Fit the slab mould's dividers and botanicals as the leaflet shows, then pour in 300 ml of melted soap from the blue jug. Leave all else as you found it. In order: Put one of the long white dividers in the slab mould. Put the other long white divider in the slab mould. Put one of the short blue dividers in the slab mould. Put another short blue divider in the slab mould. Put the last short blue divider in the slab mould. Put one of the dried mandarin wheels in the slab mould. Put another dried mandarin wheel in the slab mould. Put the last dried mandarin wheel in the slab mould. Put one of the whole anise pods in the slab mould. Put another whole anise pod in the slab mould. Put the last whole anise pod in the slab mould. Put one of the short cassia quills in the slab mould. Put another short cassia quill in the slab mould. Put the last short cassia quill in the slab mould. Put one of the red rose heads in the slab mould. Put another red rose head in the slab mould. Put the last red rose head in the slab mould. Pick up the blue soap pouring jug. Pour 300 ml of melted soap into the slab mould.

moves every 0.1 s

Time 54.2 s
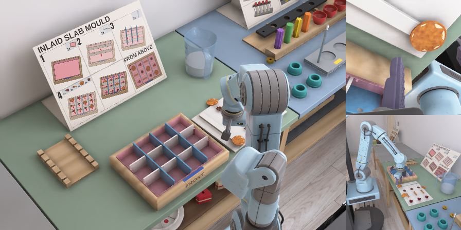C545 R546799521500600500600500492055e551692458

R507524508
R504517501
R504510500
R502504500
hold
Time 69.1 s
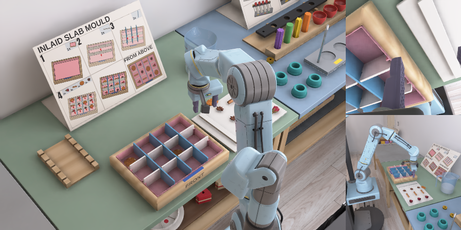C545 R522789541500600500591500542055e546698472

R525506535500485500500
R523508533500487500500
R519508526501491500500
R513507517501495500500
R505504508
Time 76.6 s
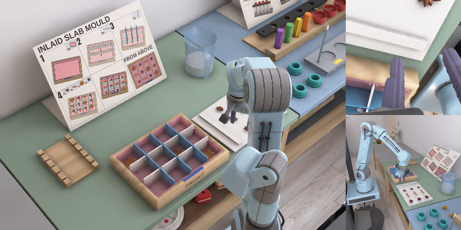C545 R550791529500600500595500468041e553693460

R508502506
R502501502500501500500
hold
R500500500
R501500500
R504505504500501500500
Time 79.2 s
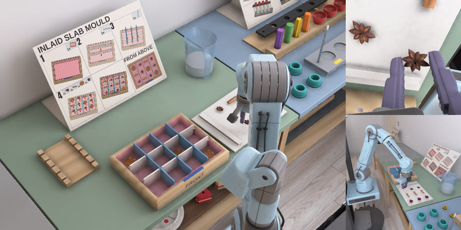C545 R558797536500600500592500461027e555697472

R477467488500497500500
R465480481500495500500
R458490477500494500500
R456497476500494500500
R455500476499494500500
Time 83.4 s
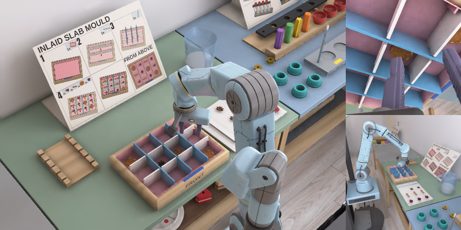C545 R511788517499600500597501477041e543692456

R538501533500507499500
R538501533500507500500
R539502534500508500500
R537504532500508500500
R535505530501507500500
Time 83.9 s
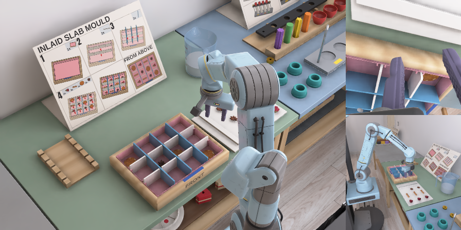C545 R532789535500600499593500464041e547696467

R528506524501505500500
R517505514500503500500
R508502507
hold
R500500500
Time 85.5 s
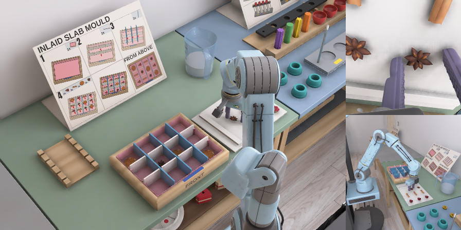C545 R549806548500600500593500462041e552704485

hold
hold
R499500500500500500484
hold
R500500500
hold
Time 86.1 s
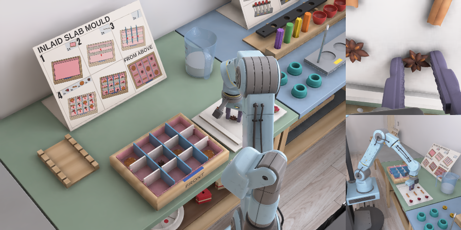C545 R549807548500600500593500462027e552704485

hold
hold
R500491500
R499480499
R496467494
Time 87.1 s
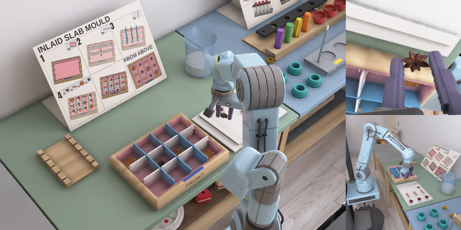C545 R538788533500600500595500470027e550694464

R469500457500492500500
R468500455499493500500
R469500456499493500500
R469501457500493500500
R469500456500492500500
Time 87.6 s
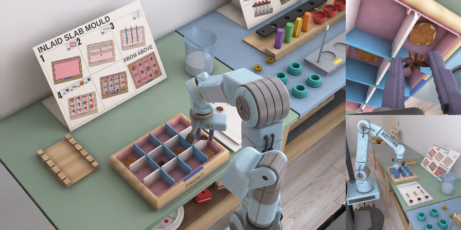C545 R521789509500600501599500484027e548690448

R471501459499493500500
R479504470499495500500
R487507482
R494505493500499501500
hold
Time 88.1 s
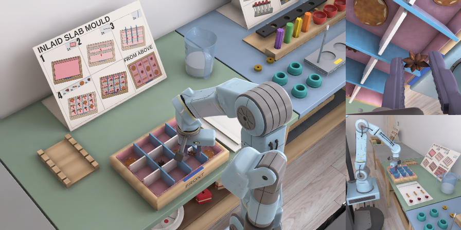C545 R511791495500600500600500492027e548689441

hold
hold
R500508500500499500500
R500518500
R500527500
R500529500
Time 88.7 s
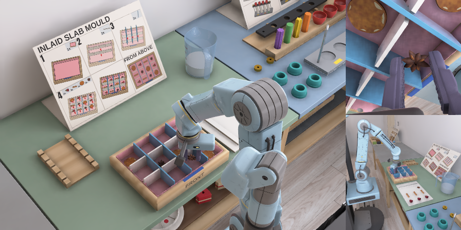C545 R511798495500600500600500493027e545690446

R500524500
R500514500500500500504
R501506500
hold
hold
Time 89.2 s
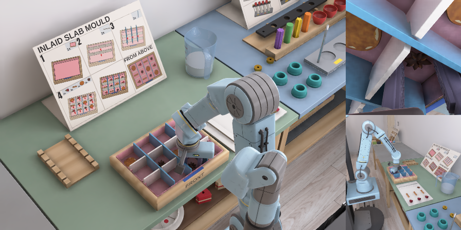C545 R511805495500600500600500493031e543692452

hold
hold
R500491500
R500481500
R500468501
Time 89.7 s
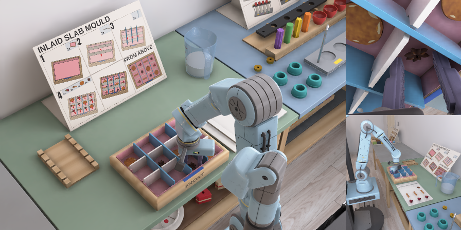C545 R511801495500600500600500493031e544691449

R501461505
R506470520500504500500
R511484538500507500510
R515495548499508500500
R516499549500509500500
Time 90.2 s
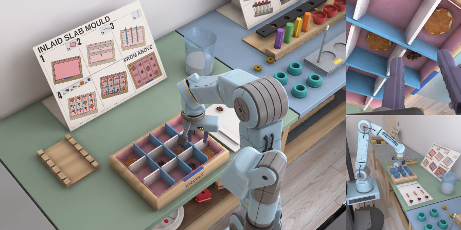C545 R516788509500600500599500484040e546691449

R516501551500509500500
R516501552500509500500e500511538
R516502551500509500500
R515502550501509500500
R515504550501509500500
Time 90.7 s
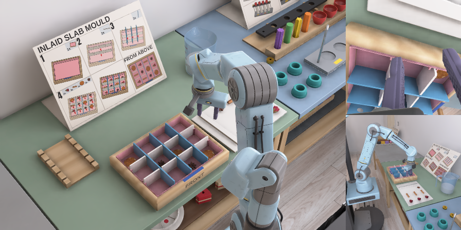C545 R523788534500600499595500469041e545697469

R515505547500508500500
R511505535500505500500
R507505524501503500500
R503503511
hold
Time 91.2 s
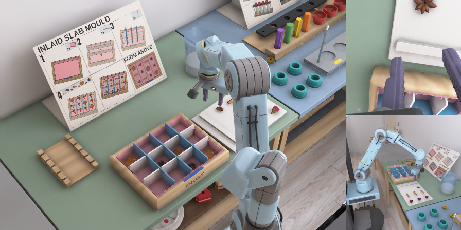C545 R529791554500600500591500459041e545704482

hold
hold
R504505504
R509512508
R515520513499499500500
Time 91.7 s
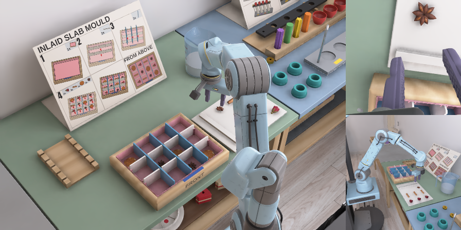C545 R532795557500600500592500460041e546705484

R518525515500498500500
R513526511
R507523504
R504517500
R504510499
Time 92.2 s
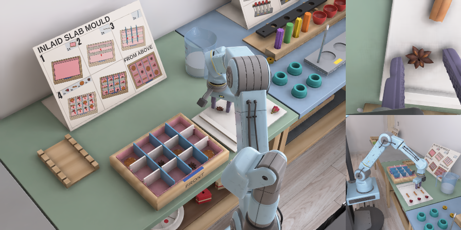C545 R537806560500600500592500461041e547710492

R503504499
hold
hold
R500500500500500500484
hold
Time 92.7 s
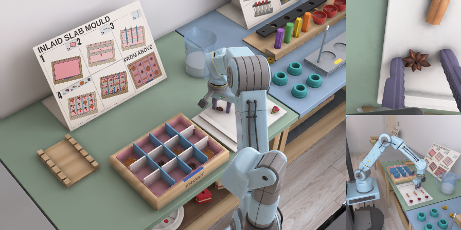C545 R538807560500600500592500461033e548710493

hold
hold
hold
hold
R500492500
R499483499
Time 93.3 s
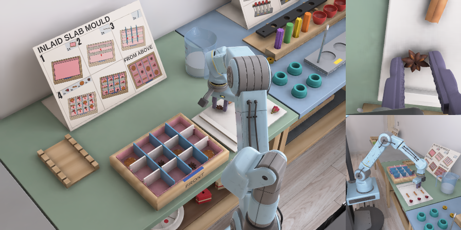C545 R538804560500600500592500461027e548710492

R497470497
R492463494
R481466486500496500500
R471477477500491500500
R464488472500489500500
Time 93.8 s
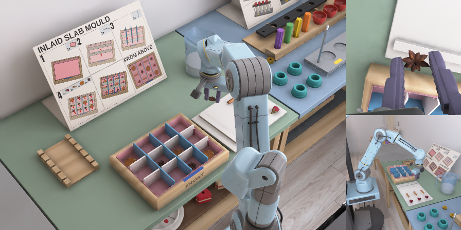C545 R528789552500600500595500469027e546703482

R462496470500490500500e493491482
R462500470499490500500
R463500470499490500500
R462501471500490500500
R465501473500491500500
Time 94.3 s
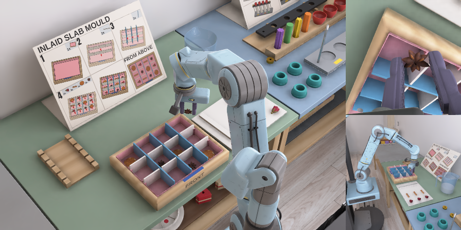C545 R508789536500600500599500488027e541699472

R474504479500494500500
R485506488500496500500
R494505496
R498502499
hold
hold
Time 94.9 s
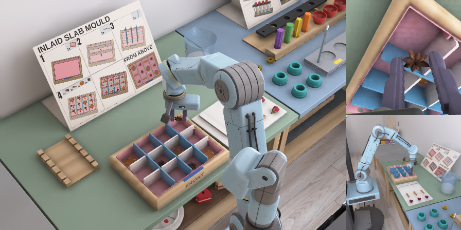C545 R502791531500600500600500493027e538699471

R501508500
R502518499
R501527500500501500500
R500529500
R500523500
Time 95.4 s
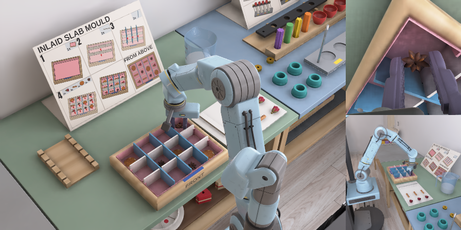C545 R502801531500600500600500492027e536701475

R501515499500500500504
R500507500
hold
hold
hold
hold
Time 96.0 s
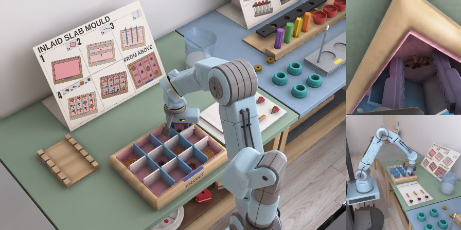C545 R502805531500600500600500492031e535702477

R500492500
R500483500
R500470500
R502463502500501500500
R509469508500505500500
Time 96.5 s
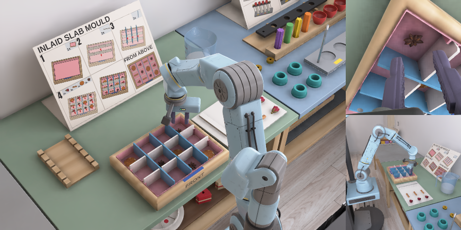C545 R503791532500600500600500490031e538699471

R518479518500510500500
R525491525500514500500
R528498528500516500500
R529501530500517500500
R531501530500517500500
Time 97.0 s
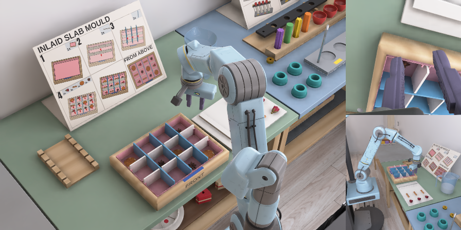C545 R517788546500600500593500463031e541700476

R531501530500517500500
R529502529500517500500e509510520
R528502529500517500500
R528502527500517500500
R527504527500515500500
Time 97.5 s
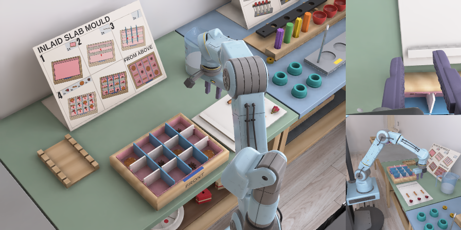C545 R533789562500600500576499435031e545706486

R527505527500513500500
R521505521501509500500
R514504514501506500500
R506502507
hold
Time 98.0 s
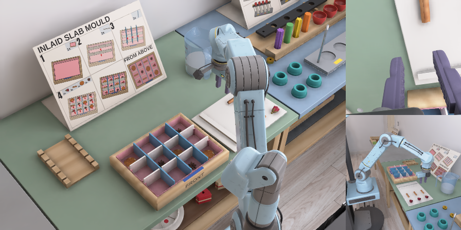C545 R541791570500600500568500426031e547711493

R501500500500500500500
hold
R501501500
R506505501
R513511502
R521519504500501500500
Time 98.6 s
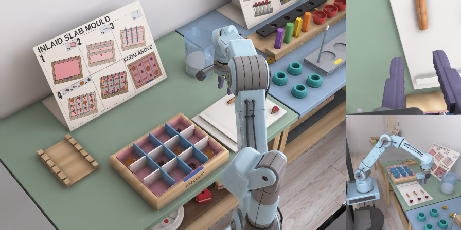C545 R544793570500600500568500426031e548712495

R524524505500502500494
R519526503
R510524500
R505517498
R503510497
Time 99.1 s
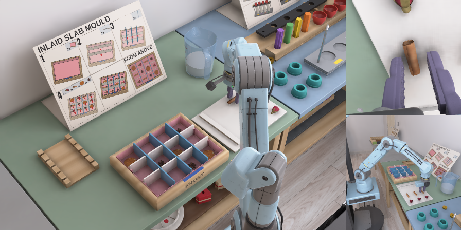C545 R552806571500600500566500425025e551716499

R501504498
hold
R500500500
R500500500500500500484
hold
hold
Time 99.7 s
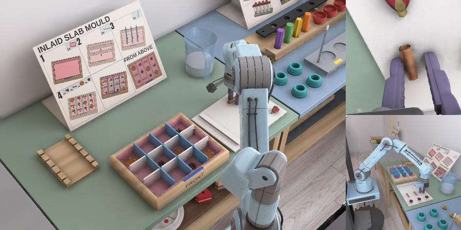C545 R553807571500600500566500425017e551716499

hold
hold
hold
R500491500500500500497
R500480499
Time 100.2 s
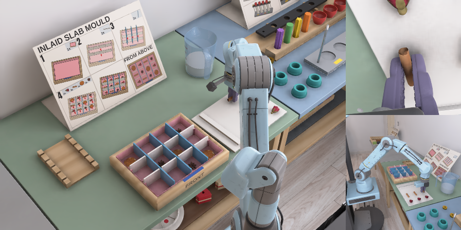C545 R553804571500600500566500425009e551715499

R496467495
R490460489
R480467477
R471481467
R465492462
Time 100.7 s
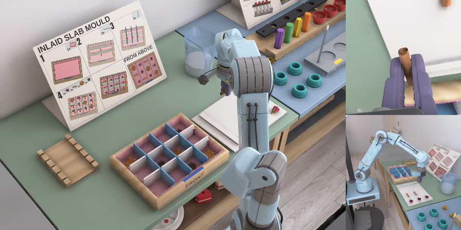C545 R542789559500600500566500425009e548706486

R464498460
R465500461
R464500461
R463500460e495488474
R464500461
